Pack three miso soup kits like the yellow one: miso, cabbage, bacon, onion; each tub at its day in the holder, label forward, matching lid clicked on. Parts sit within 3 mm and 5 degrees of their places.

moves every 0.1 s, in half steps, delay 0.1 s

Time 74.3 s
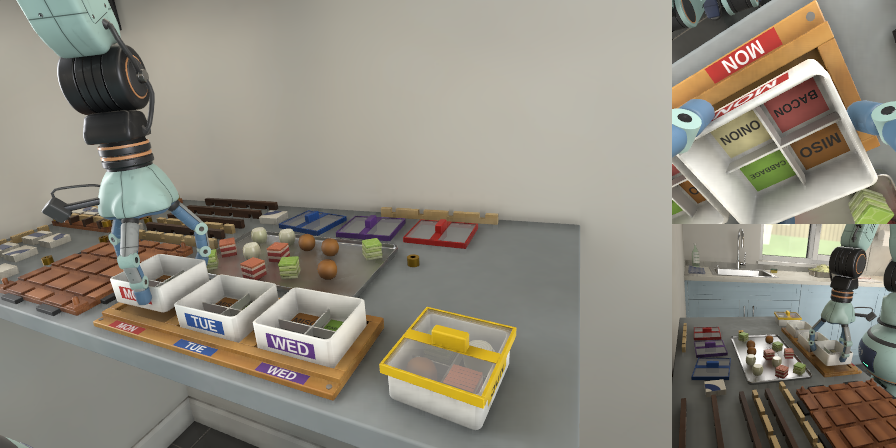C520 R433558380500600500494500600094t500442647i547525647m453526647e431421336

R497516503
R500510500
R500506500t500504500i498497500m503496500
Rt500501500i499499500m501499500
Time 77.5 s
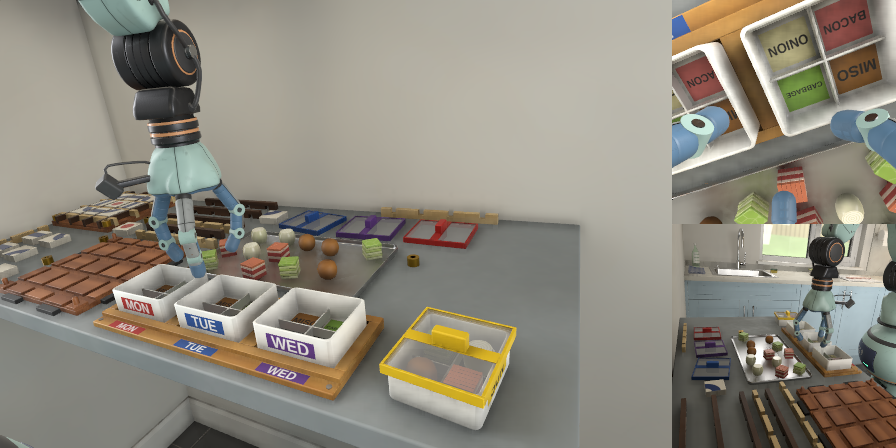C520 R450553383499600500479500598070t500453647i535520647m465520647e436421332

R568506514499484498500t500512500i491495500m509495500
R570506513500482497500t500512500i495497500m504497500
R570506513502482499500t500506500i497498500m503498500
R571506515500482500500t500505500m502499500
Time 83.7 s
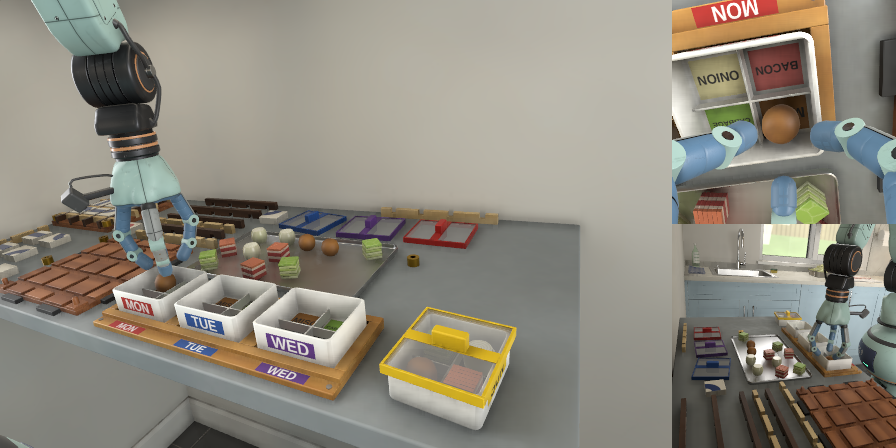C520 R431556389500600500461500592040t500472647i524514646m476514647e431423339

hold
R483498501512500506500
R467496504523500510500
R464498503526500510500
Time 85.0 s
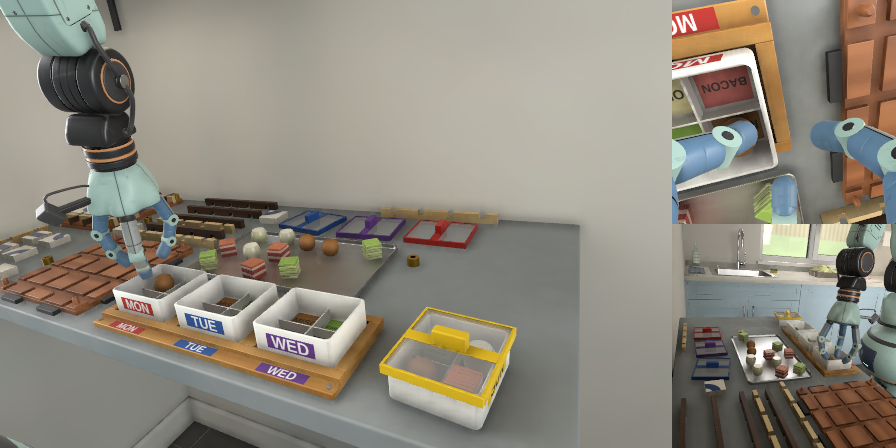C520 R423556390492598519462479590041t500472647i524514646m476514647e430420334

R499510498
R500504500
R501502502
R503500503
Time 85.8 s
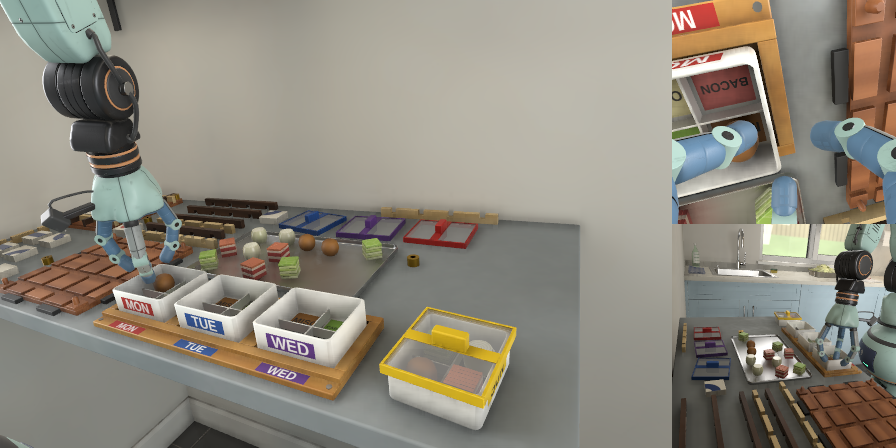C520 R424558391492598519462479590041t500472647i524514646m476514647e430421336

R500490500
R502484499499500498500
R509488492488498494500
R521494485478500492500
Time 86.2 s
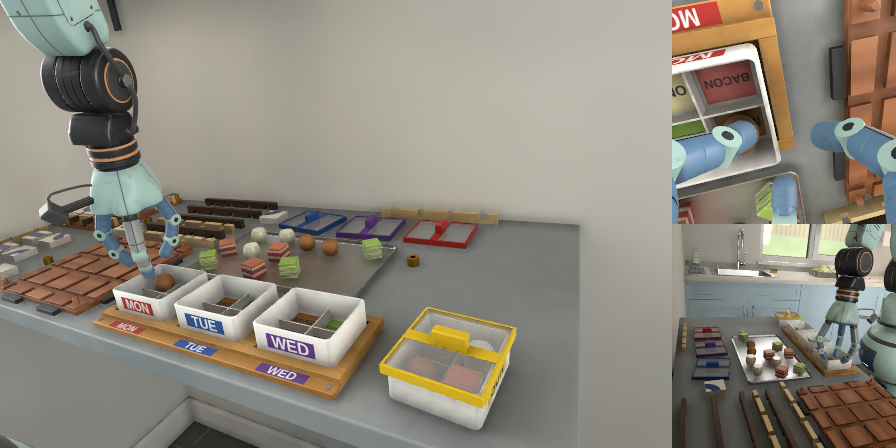C520 R424556390493598517462481590041t500472647i524514646m476514647e430420334

R529498485476500489500
R526502484477500490500
R515502490487500493500
hold
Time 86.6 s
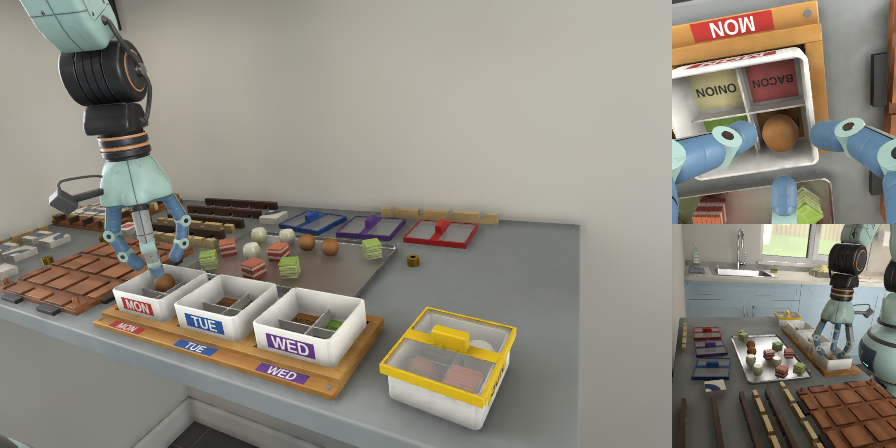C520 R430556386499600501461499592041t500472647i524514646m476514647e430422336

hold
hold
R517498496496500480500
R536496494494500461500
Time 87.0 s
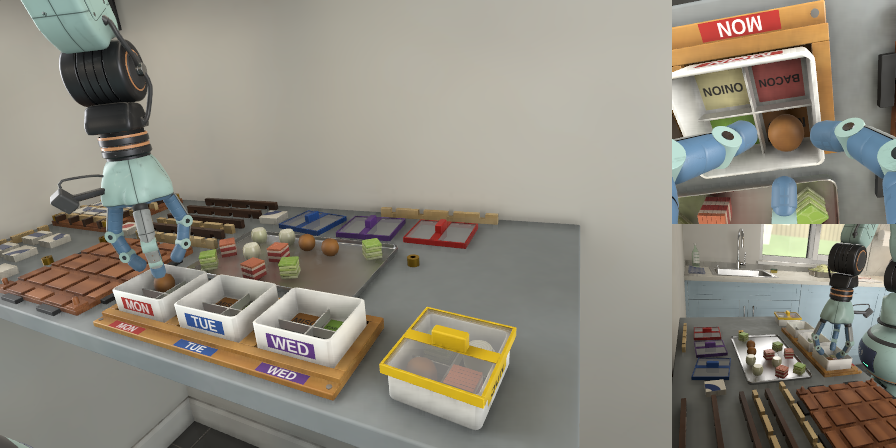C520 R431555386502600500461501592041t500472647i524514646m476514647e430422337

R543498496494500454500
R539502497495500458500
R526502500499500473500
hold
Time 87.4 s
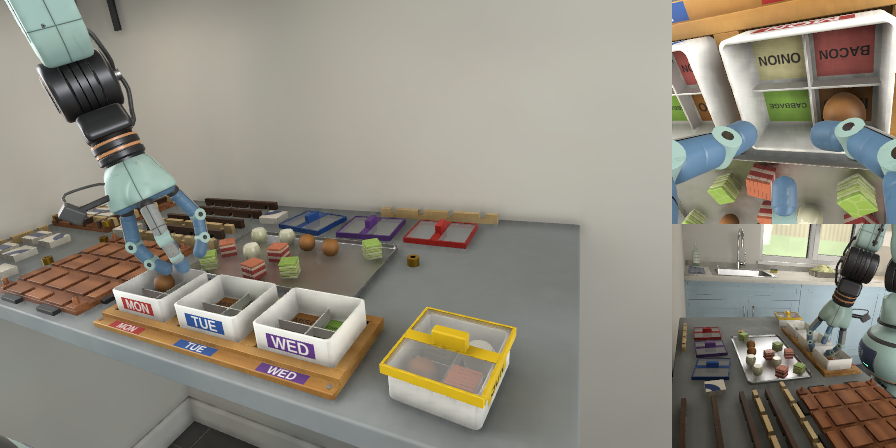C520 R440555385532595496464516592041t500472647i524514646m476514647e427423340

hold
hold
hold
R498508501
R498512501
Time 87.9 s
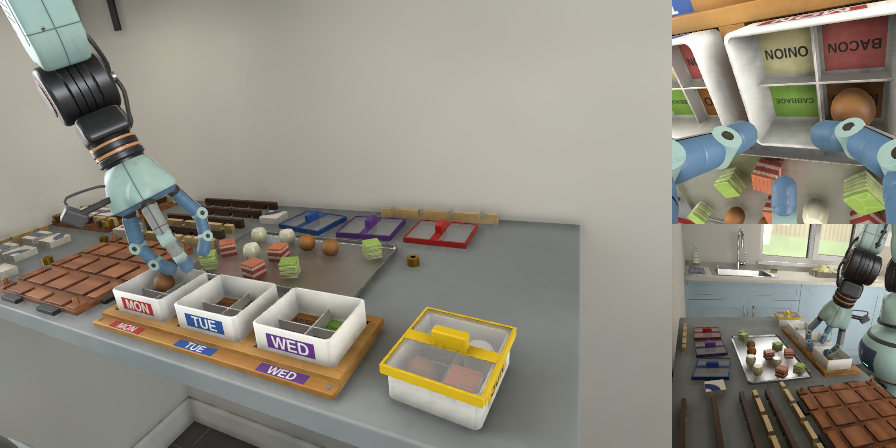C520 R440555385534594496464517592041t500472647i524514646m476514647e426424341

R498510501
hold
hold
R497500500
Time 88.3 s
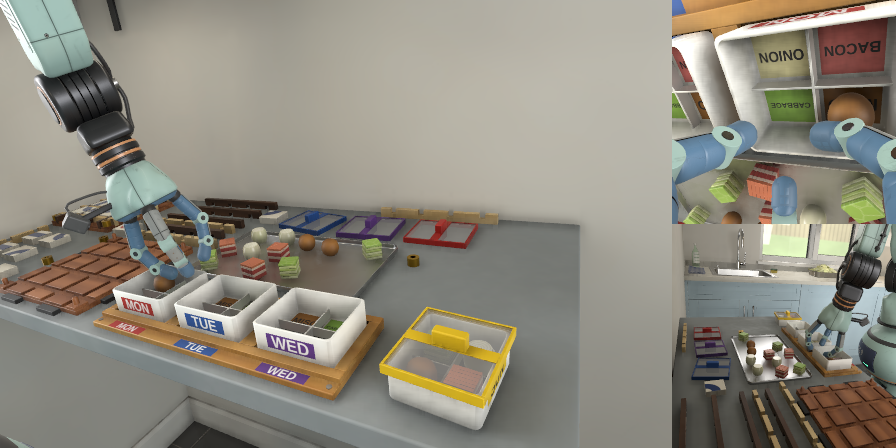C520 R440557385534594496464517592041t500472647i524514646m476514647e426425343

R496500501
R496500501
hold
R500498500
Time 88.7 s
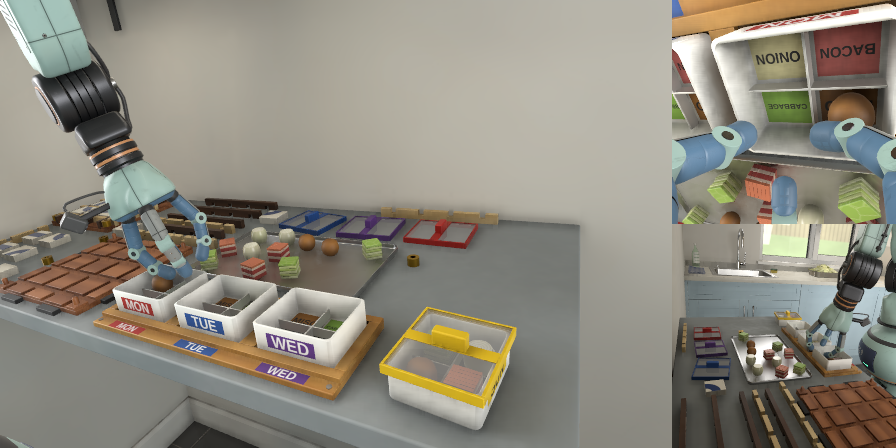C520 R439557385534594496464517592041t500472647i524514646m476514647e426425343

R500492500
R500486500500500503500
R502488496502500522500
R504494492504500540500
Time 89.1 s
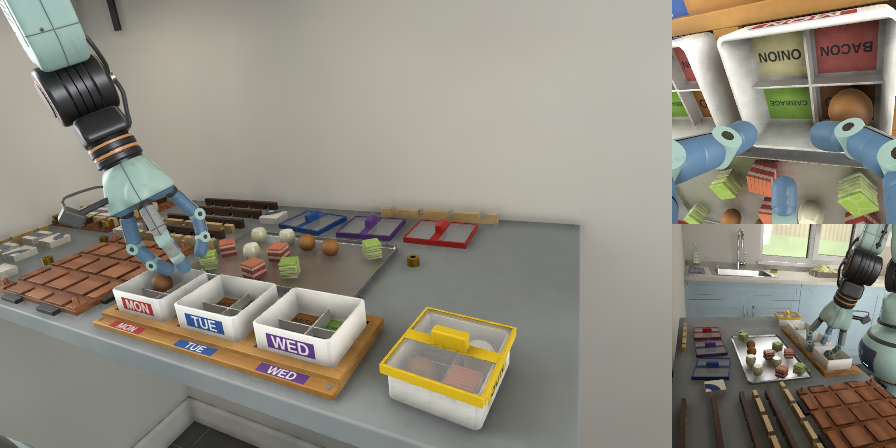C520 R439555385531595496464516592041t500472647i524514646m476514647e426424341

R507500492505500545500
R505506493504500540500
R503504497504500525500
hold
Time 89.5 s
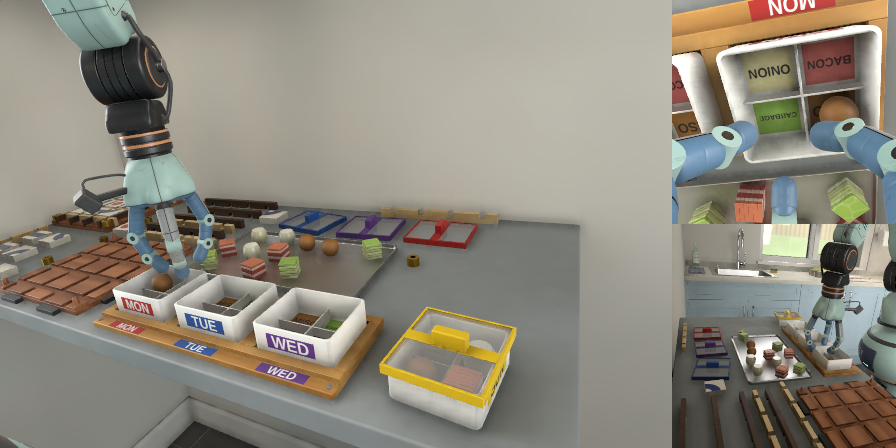C520 R440556384501600499461501592041t500472647i524514646m476514647e433422336

hold
hold
R515492509500498500500
R535484521500492500500
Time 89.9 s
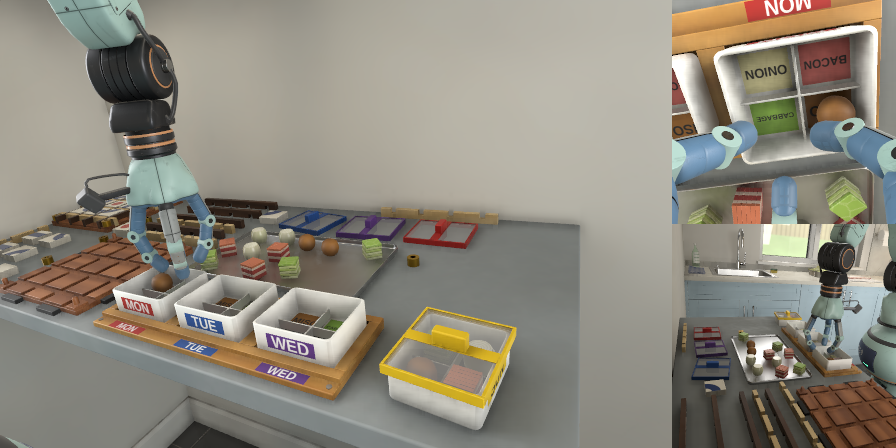C520 R440555384500600500461500592041t500472647i524514646m476514647e434421335

R563488534498478501500
R583498546498466501500
R598504555500460500500
R599508556502460499500
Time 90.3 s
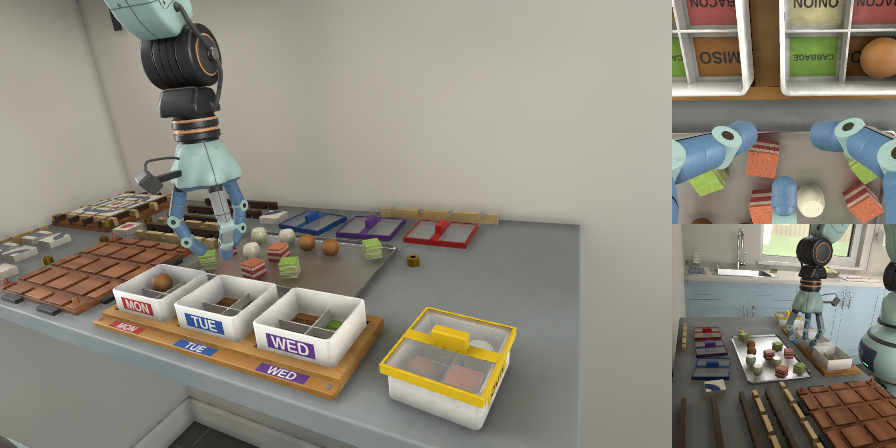C520 R455553392499600500445500583041t500472647i524514646m476514647e438424338

R601510555502458499500
R599510556502458499500
R596512556502460499500
R590512551502462499500
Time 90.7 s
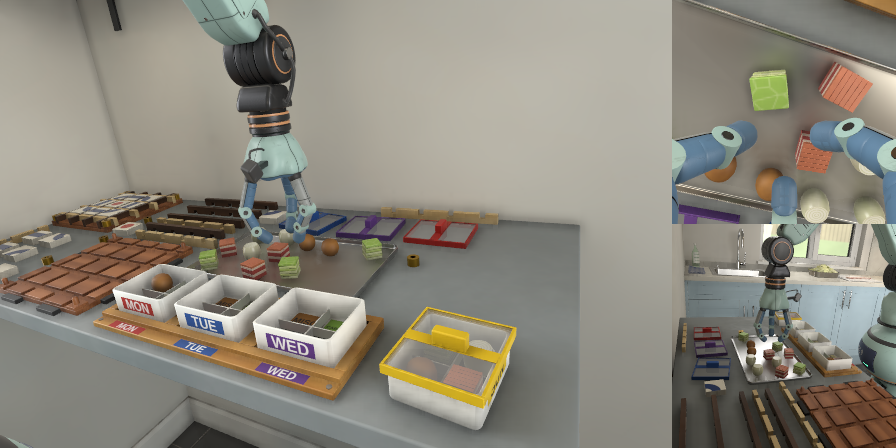C520 R476555405499600500422499562041t500472647i524514646m476514647e448432347

R573512539502470499500
R549514525500482497500
R523508512500492497500
hold
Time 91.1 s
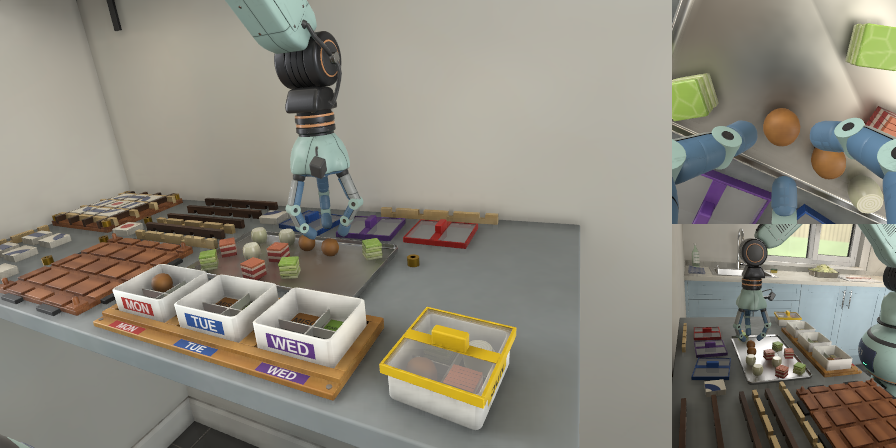C520 R490558412500600499411500546041t500472647i524514646m476514647e456441353

hold
hold
R497514505
R495524507
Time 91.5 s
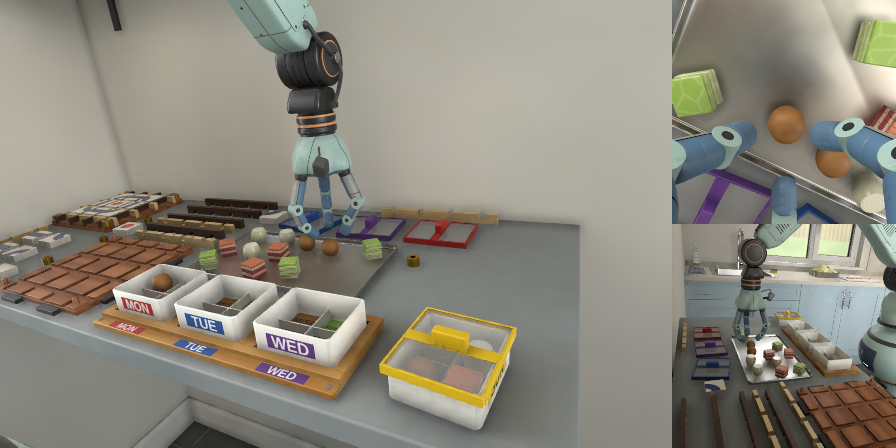C520 R491558412500600500411500546041t500472647i524514646m476514647e456442353

R497526505
R498520501
R500512500
hold
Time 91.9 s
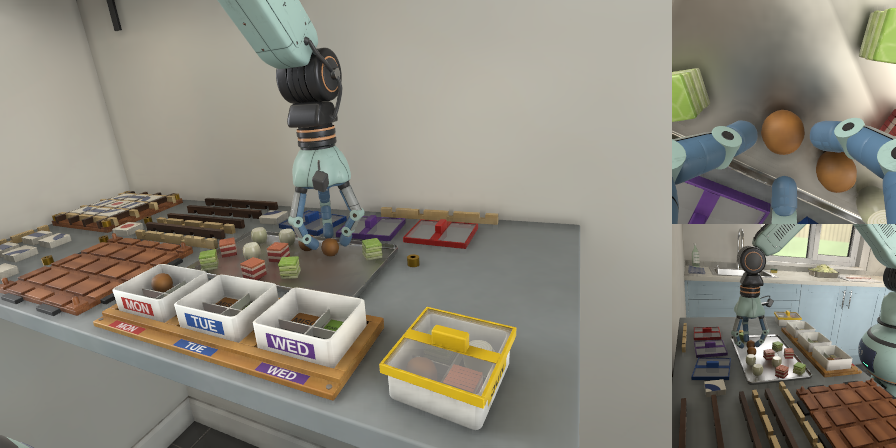C520 R490563413500600500411500546041t500472647i524514646m476514647e457444356

hold
Rt500506500i496497500m506497500
Rt500512500i490494500m511493500
Rt500512500m511493500
Rt500503500i497499500m502498499
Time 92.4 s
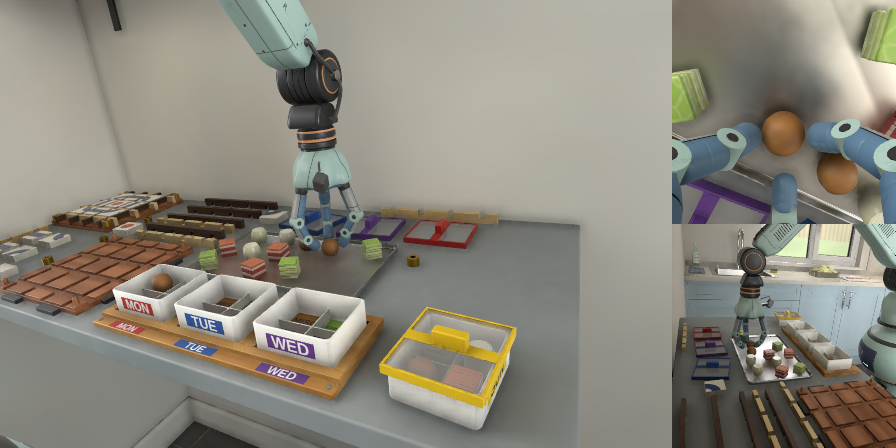C520 R490563413500600500411500546031t500477647i521512647m480512647e457445356

Rt500502498i496497497m503498497
Rt500502497i496495496
Rt500507498i493494497m505497498
Rt500507498i495494498
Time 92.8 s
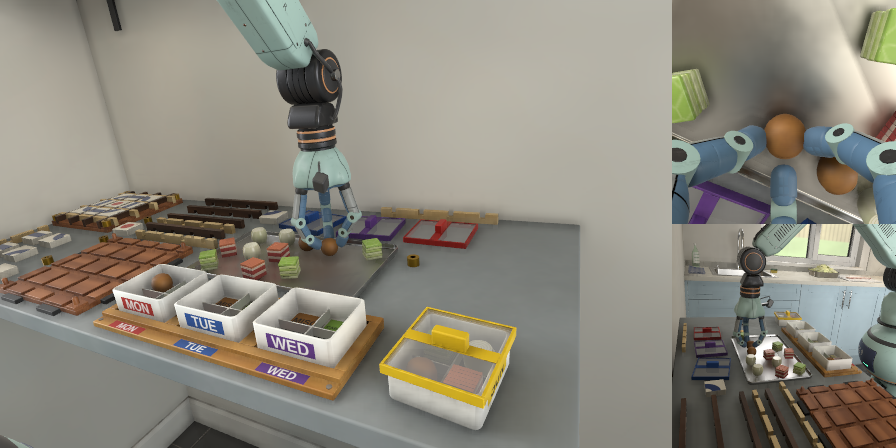C520 R490563413500600500411500546023t500479647i518512646m486508645e457445356

hold
hold
R495478494
R487456484500504500500
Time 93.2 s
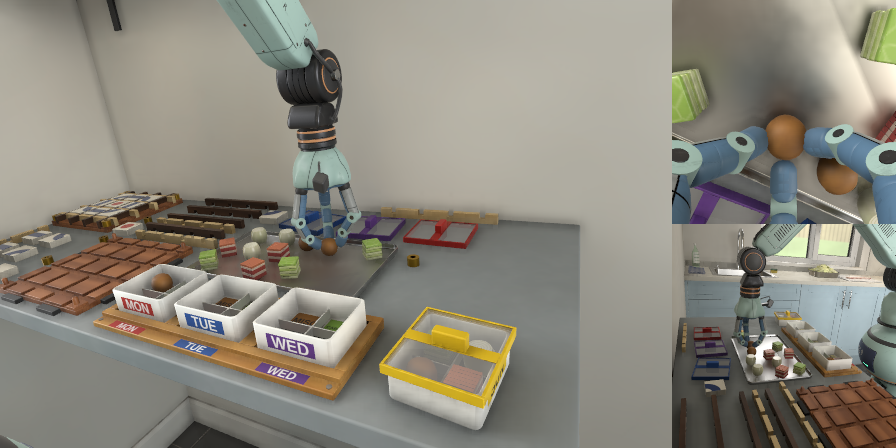C520 R490563413500600500411500546020t500480647i518512647m489506644e457445356

R466452458500514500500
R446460433500526500500
R431468417500532500500
R424476409498534501500i495492497
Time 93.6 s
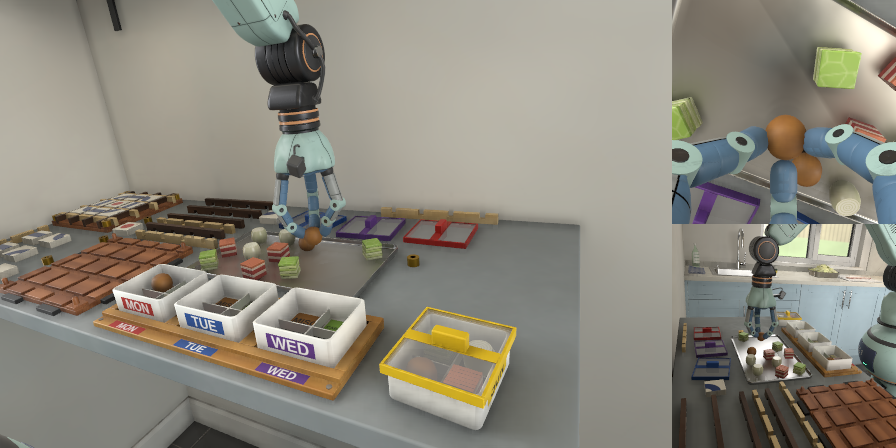C520 R483554405501600500416500555020t500480647i518512647m490506644e452434348

R423480408498534501500
R423482408498534501500
R435494419498530501500
R446510433498526501500
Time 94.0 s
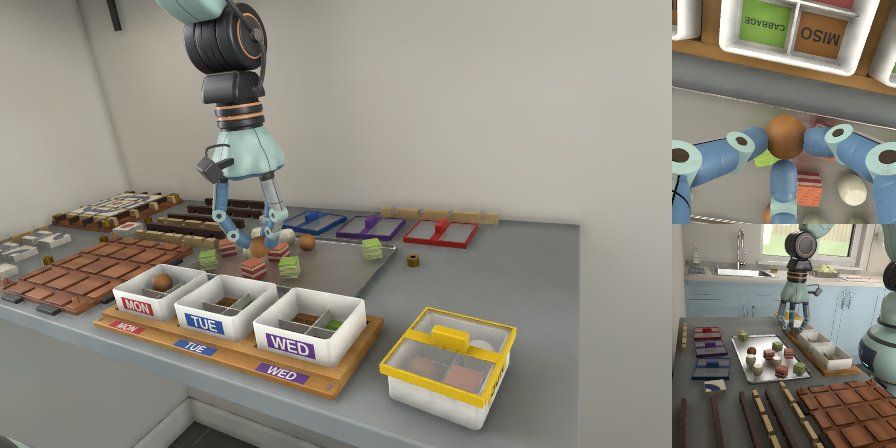C520 R467550385500600501433500574020t500480647i518512647m490506644e442422333

R467528460498518501500
R483536483498512501500
R495526497498506501500
R499510498i496492498
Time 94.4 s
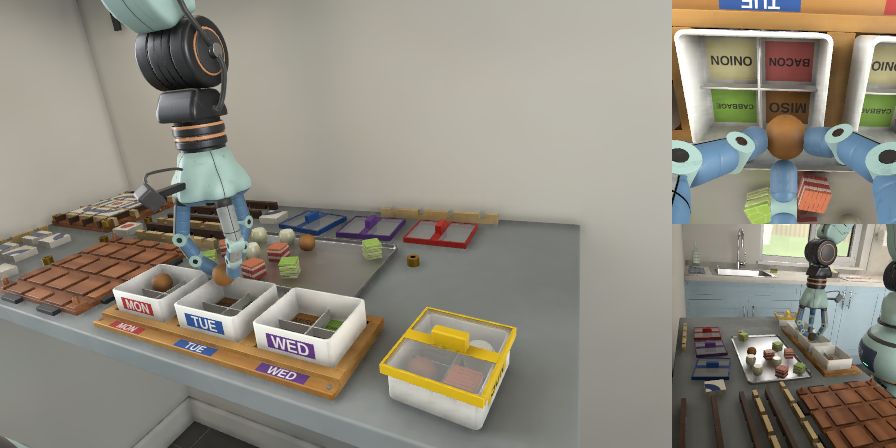C520 R459555375500600500445500583020t500480647i518512647m490506644e439421330

hold
hold
R500500500
Rt500504498i496495497
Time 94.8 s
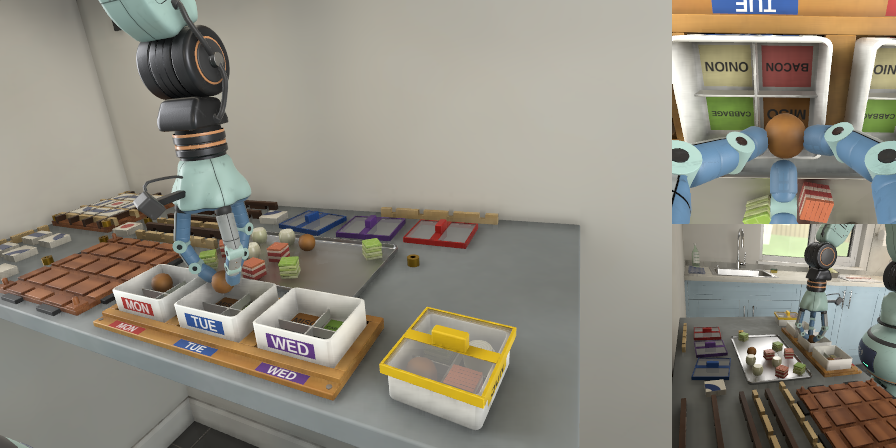C520 R458556375500600500446500584020t500480647i519511647m490506644e440421331

Rt500501499i498498499
Rt500499500i501501500m499501500
Rt500497500i503502500m497502500
Rt500495500i505502500m495503500
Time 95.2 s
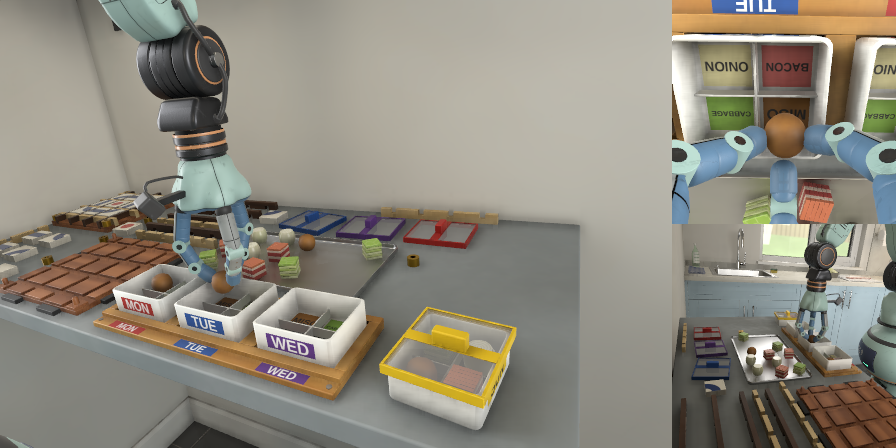C520 R458556375500600500445500584021t500479647i519512647m490506644e440421331

Rt500492500i507503500m489506502
Rt500494500i504502500m489506502
Rt500497500i501501499m491505502
hold
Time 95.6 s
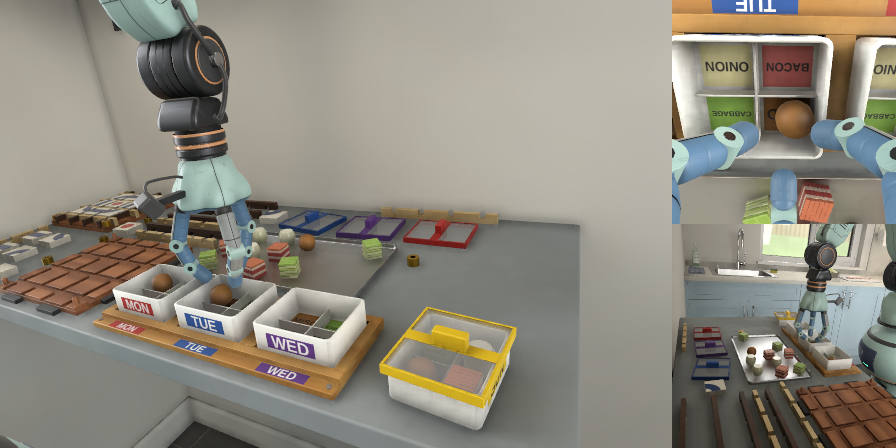C520 R458556375500600500445500584037t500472647i526515647m481511645e440421331

hold
hold
hold
hold
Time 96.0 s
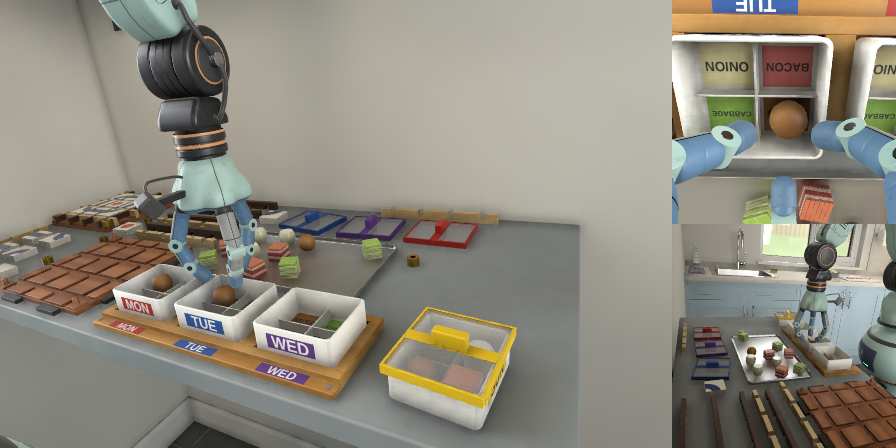C520 R458556375500600500445500584041t500471647i525515646m476514646e440421331

hold
R505498493500500487500
R510496490501500473500
R510498490502500470500
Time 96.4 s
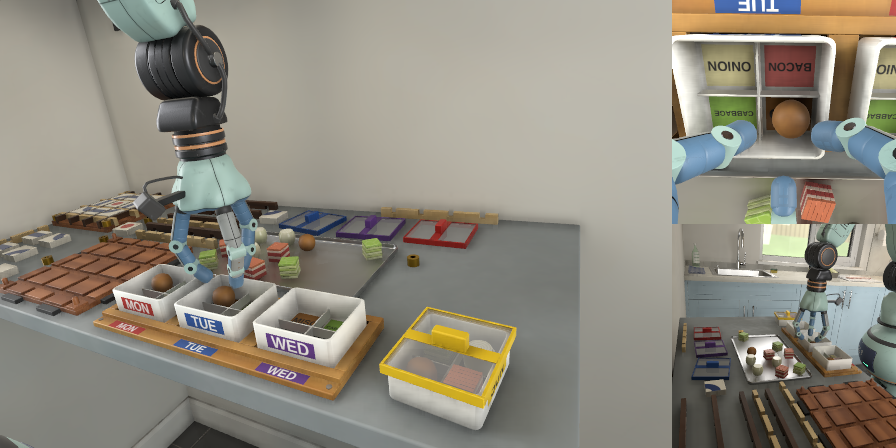C520 R459556374503600500445502584041t500471647i525515646m476514646e439421331

R508504491501500476500
R506504495502500486500
hold
hold
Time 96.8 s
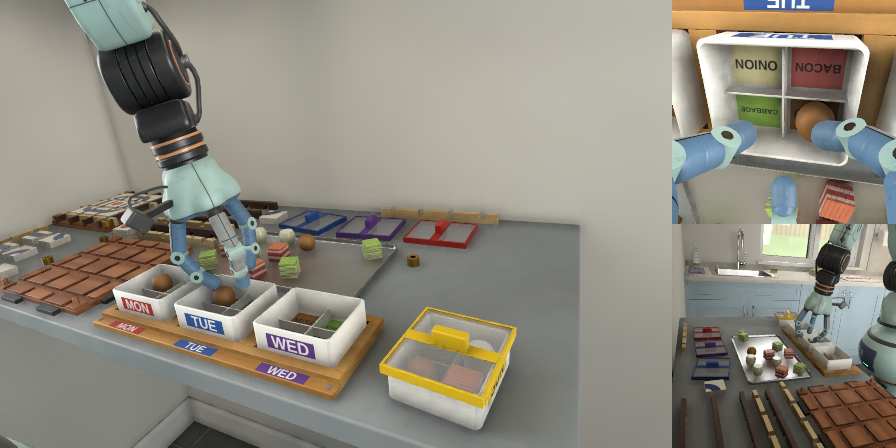C520 R461556372520598501447510584041t500471647i525515646m476514646e437420330

hold
R501502502
R503504500
hold
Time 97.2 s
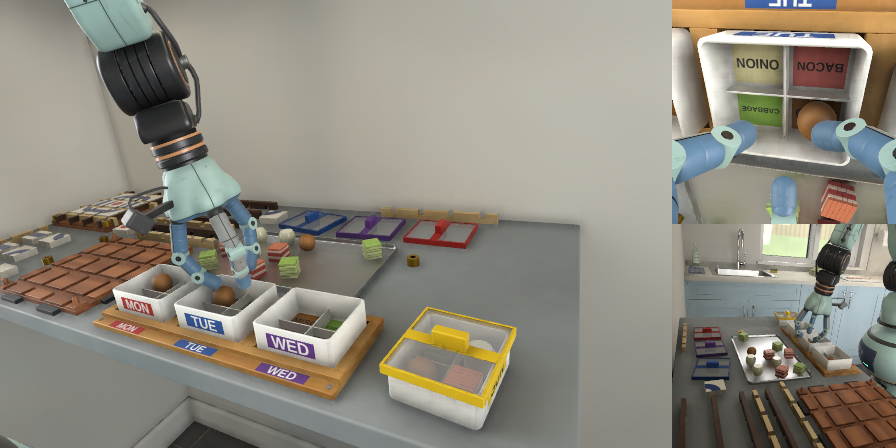C520 R461556372520598501447510584041t500471647i525515646m476514646e437420330

R500502500
hold
hold
R503502500
R506502501i500500501
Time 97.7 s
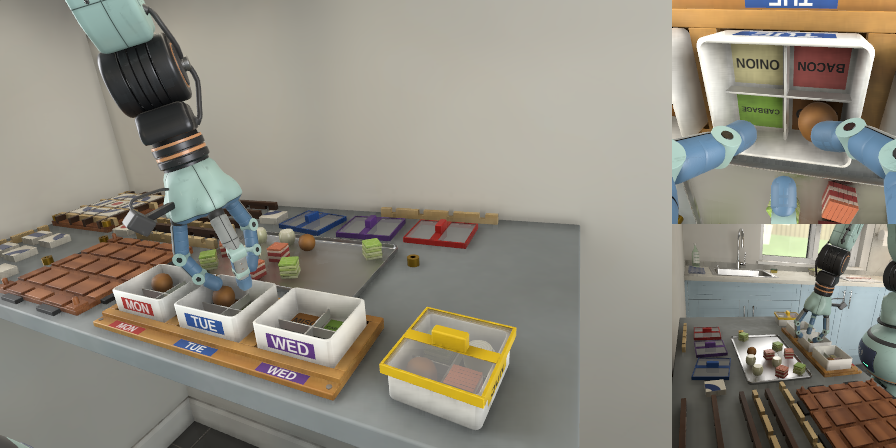C520 R462557372520598501447510584041t500471647i525515646m476514646e437420331

R506502501
hold
R503502500i501500501
hold
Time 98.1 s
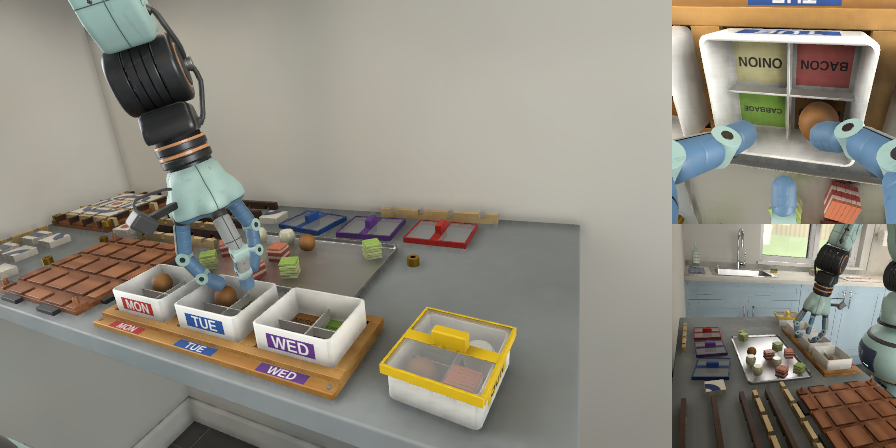C520 R462557372520598501447510584040t500471647i524514646m476514646e437420331

R503496500i502500501
R503490500498500501500
R504492499498502517500
R507498497498502535500i500500499
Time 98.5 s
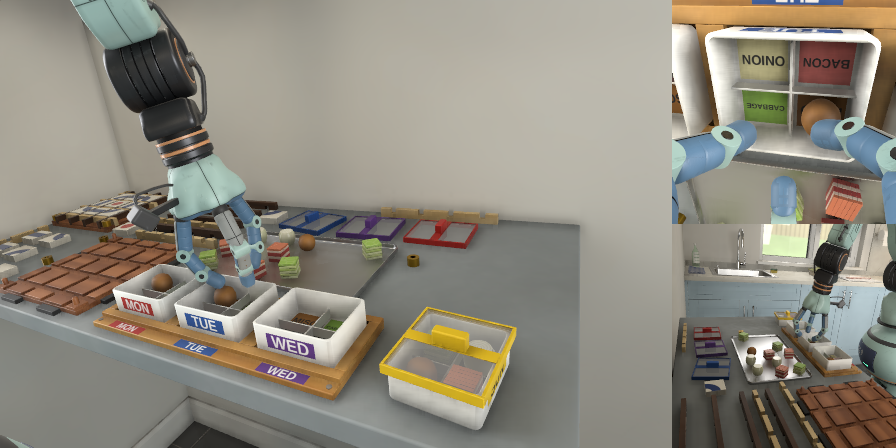C520 R463556372518598500446510584041t500471647i525514647m476514646e437420330

R507500499499500534500
R503498503501498517500
hold
hold
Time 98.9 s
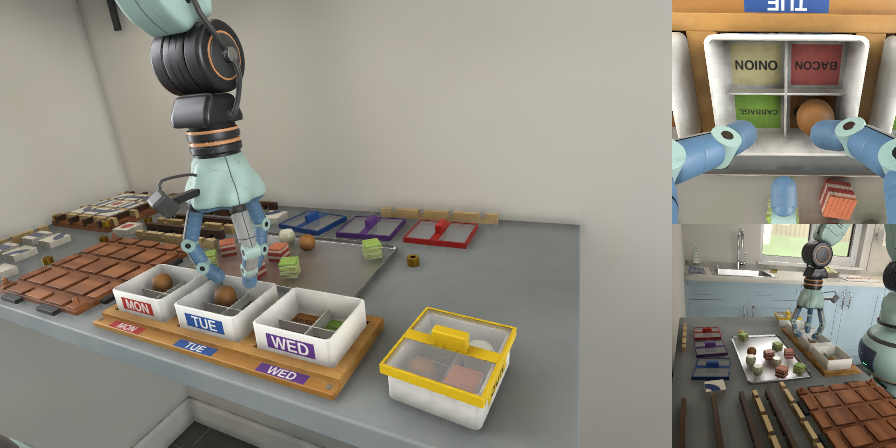C520 R463555372500600500446500584041t500471647i525514646m476514646e441421330

hold
R508492519
R518484545
R530490576
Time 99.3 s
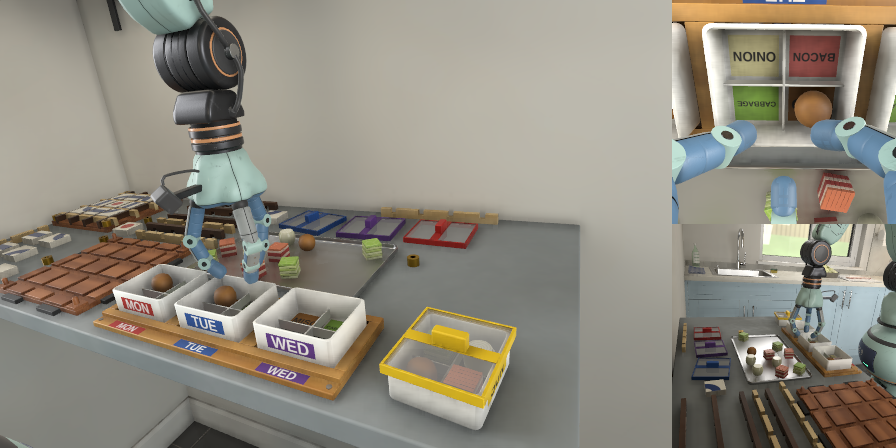C520 R464554375500600500446500584041t500471647i525514646m476514646e441421330

R540502601
R546508614
R546510614
R545512613
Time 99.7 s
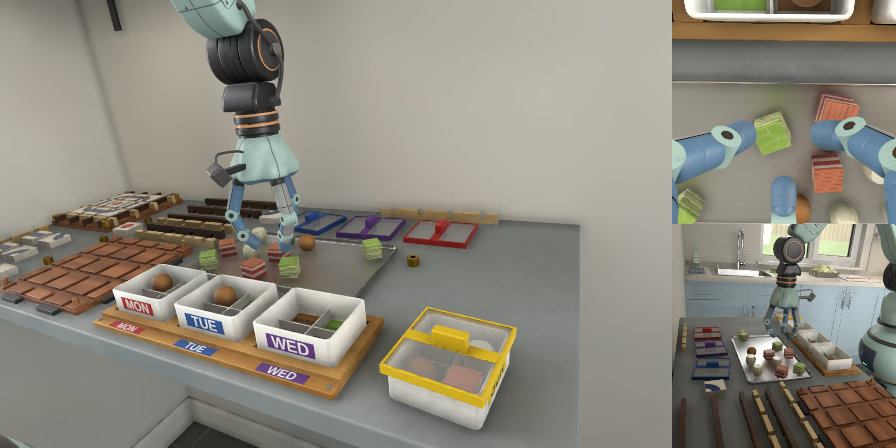C520 R473554397500600499446500584041t500471647i525514646m476514646e446428341

R543514607
R535516585
R524516558
R511510530
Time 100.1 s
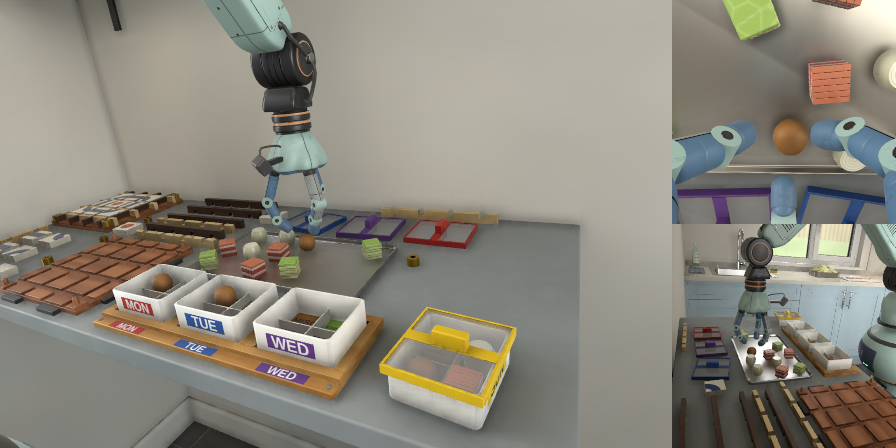C520 R481557418500600499446500584041t500471647i525514646m476514646e452440355

hold
hold
hold
R500512503
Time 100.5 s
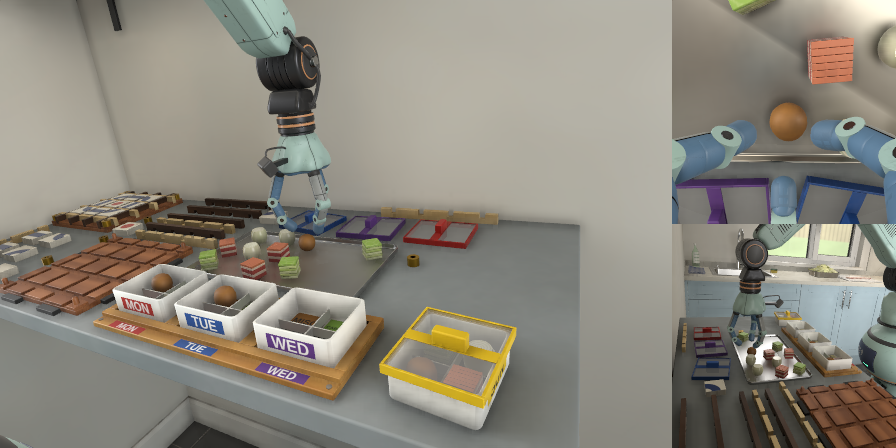C520 R482558420500600500446500584041t500471647i525514646m476514646e453443357

R498524504
R497526503
R498520501
hold
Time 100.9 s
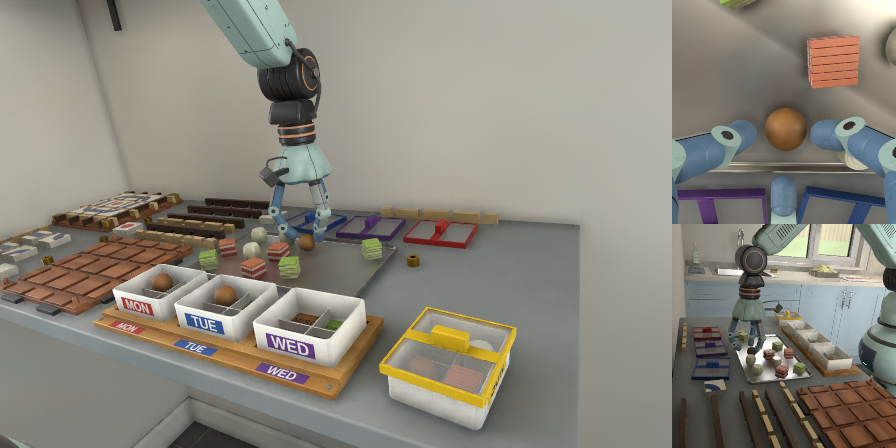C520 R481562420500600500446500584041t500471647i525514646m476514646e453445359

R500504500
Rt500507500i495498501m504498501
Rt500513500i490495501m510495501
Rt500513500i490494500m510494500
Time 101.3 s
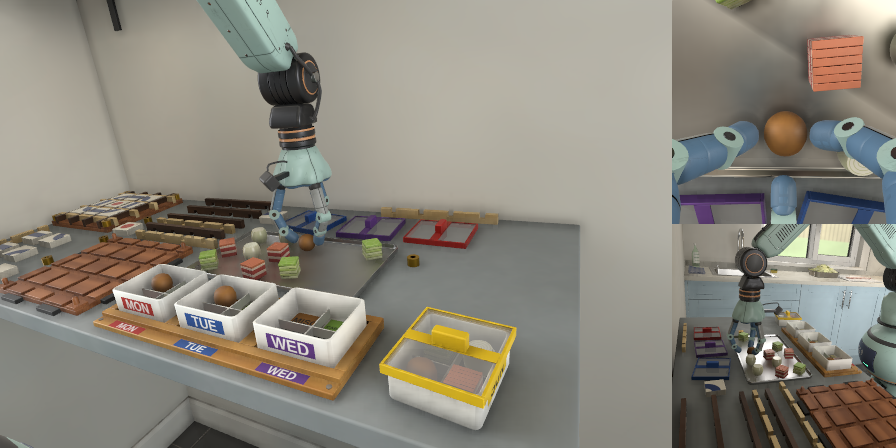C520 R481563420500600500446500584036t500475647i523513647m477513647e453446360

Rt500502499i497498499m503498499
Rt500503497i494495496m504498497
hold
Rt500507498i494494497m504498498
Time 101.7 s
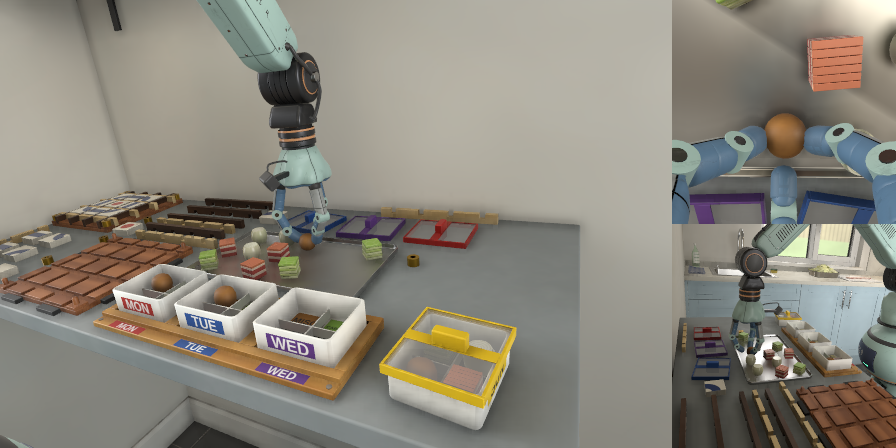C520 R481563420500600500446500584024t500479647i518512647m485509645e453446360

hold
hold
Ri495493498
hold
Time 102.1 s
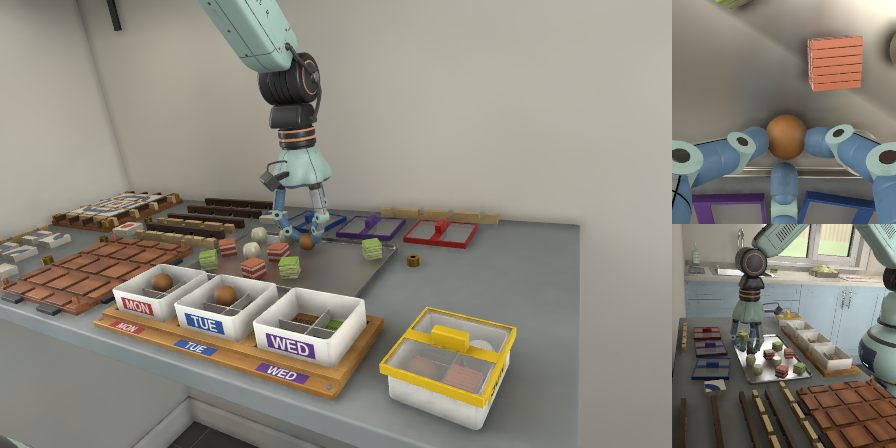C520 R481563420500600500446500584021t500481647i518512647m488507644e453446360

R499496498
R499482493
R502468480
R503468449
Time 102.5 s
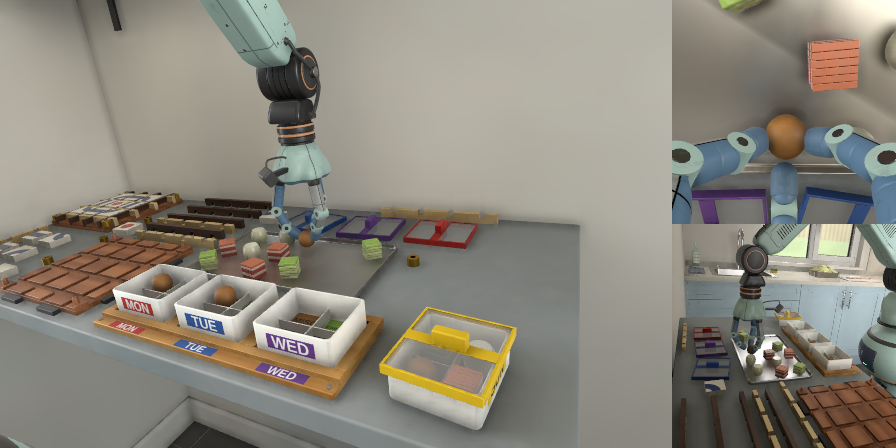C520 R481561419500600500446500584021t500481647i518512647m488507644e453445359

R506474418
R508480396
R508484388i496492497
R508484383
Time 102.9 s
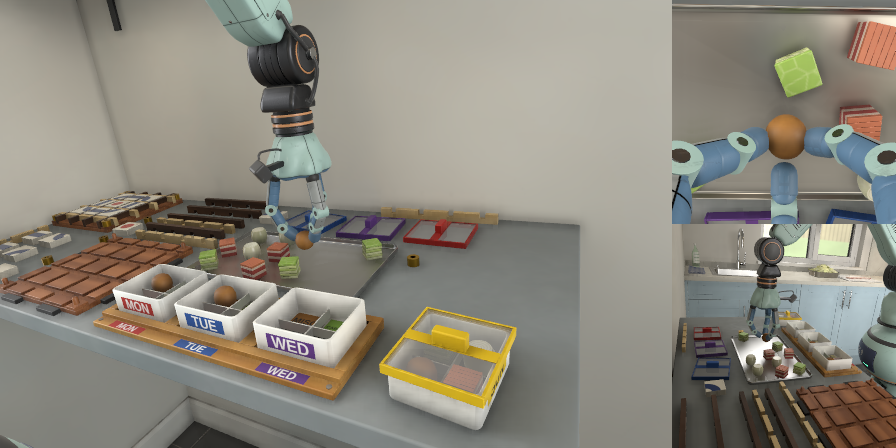C520 R483555400500600500446500584021t500481647i518512647m488507644e452435348

R508484386
R508482383
R508484386
R506490400
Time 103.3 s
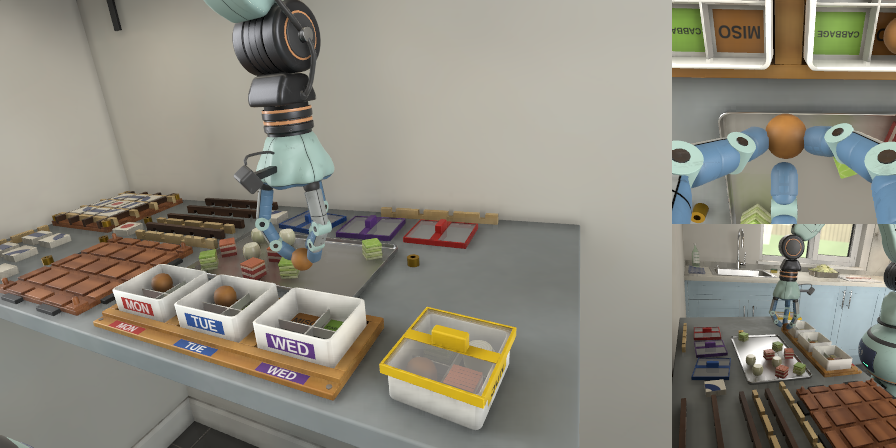C520 R485552375500600501446500584021t500481647i518512647m488507644e449425333

R504500419
R504518453
R502532480
R501524494
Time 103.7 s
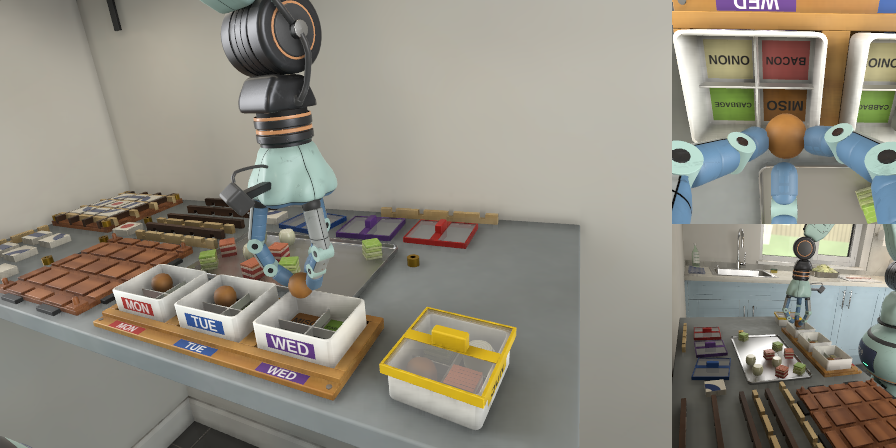C520 R486554360500600500446500584021t500481647i518512647m488507644e448421325

R500508500
hold
hold
R498500501
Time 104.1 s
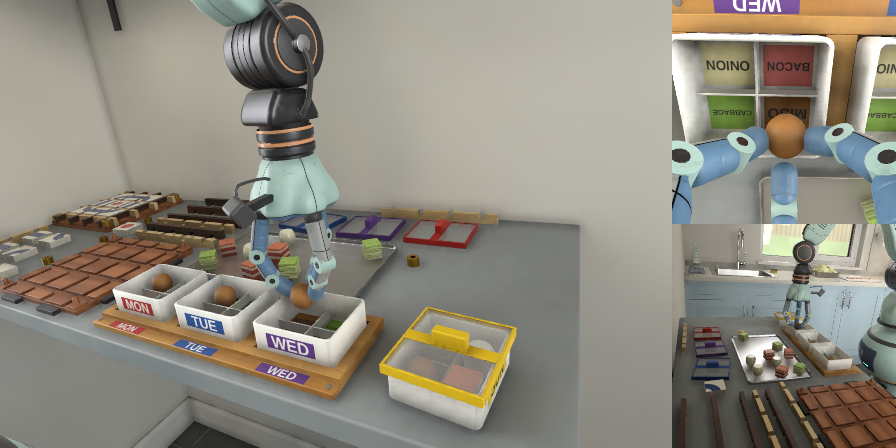C520 R486556360500600500446500584021t500481647i518512647m488507644e450422326

R498502501t500504498i497494498
Rt500501499i499498499
Rt500499500i501501500m499501500
Rt500497500i503502500m497502500
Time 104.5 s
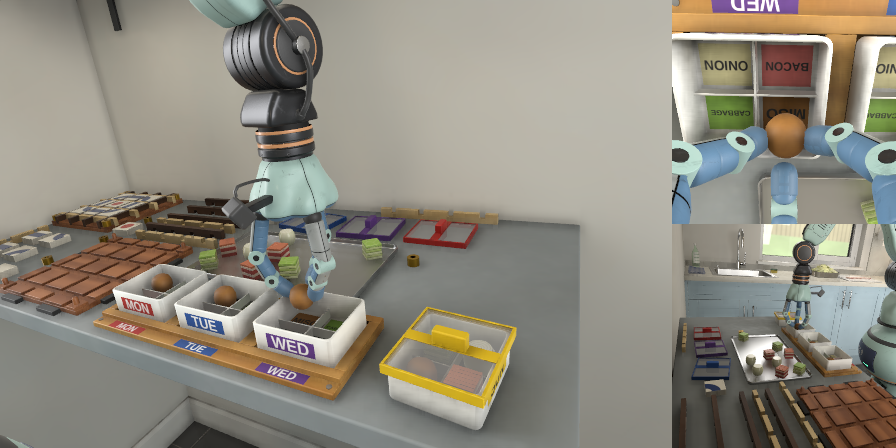C520 R486556360500600500446500584022t500480647i519512647m488507644e450422327

Rt500495500i504502500m495503500
Rt500491499i507503499m491505501
Rt500494500i504501499m491505502
Rm493504502
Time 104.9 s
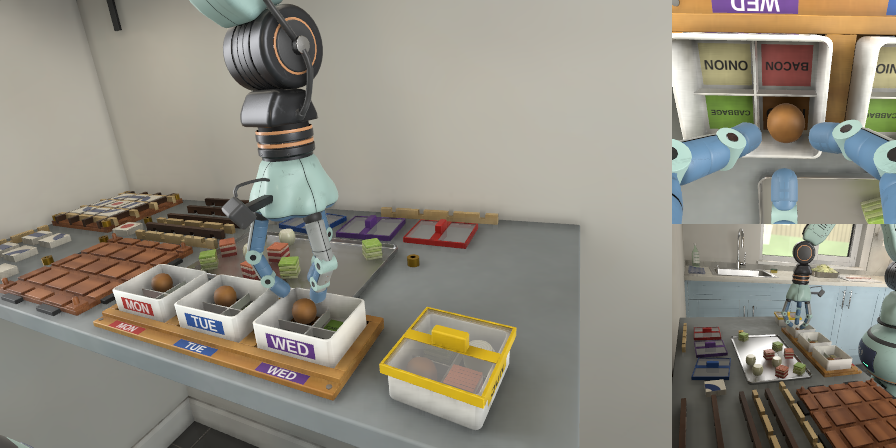C520 R486556360500600500446500584035t500473647i524515647m482511644e450422327

Rm495502502
hold
hold
R494492521500496500500m499501500
R488484546500492500500
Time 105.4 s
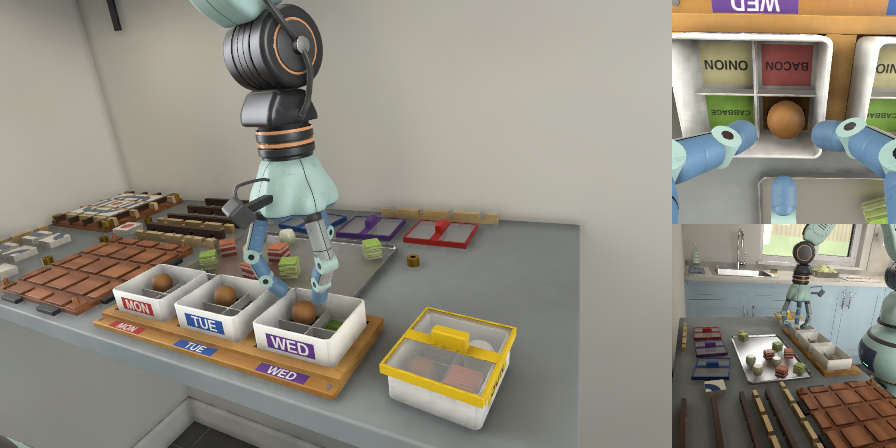C520 R486556360500600500446500584041t500471647i525515646m476514647e450422327

R482490579500480500500
R475500603501468502500
R472508615501462502500
R472512612500464500500
